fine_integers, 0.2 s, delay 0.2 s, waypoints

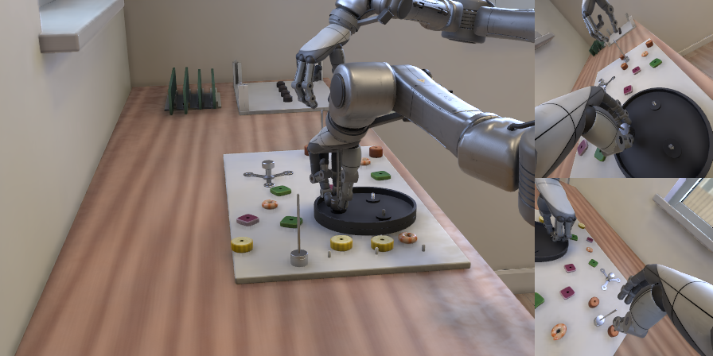R 608 -360 142, 0 0 -100, 92 39 0, 32, tips 15 27 134, 26 75 135, 7 75 135, -11 44 72. L 630 -40 44, 0 1 -100, -27 96 1, 16, tips 16 -34 134, 25 -66 135, 7 -66 135, -11 -47 60. Base. Camera 824 1086 473, -7 -94 -32, -100 8 -3
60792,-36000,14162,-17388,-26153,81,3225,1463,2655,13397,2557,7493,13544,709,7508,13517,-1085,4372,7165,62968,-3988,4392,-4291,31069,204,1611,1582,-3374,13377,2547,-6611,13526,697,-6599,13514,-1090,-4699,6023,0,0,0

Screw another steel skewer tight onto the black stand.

60819,-36004,14148,-17384,-26169,58,3214,1443,2633,13398,2570,7471,13460,734,7496,13535,-1085,4372,7175,62942,-4030,4415,8447,30275,166,151,1571,-5410,12683,2363,-5648,13231,667,-5620,13127,-1088,-4639,6034,3,69,16
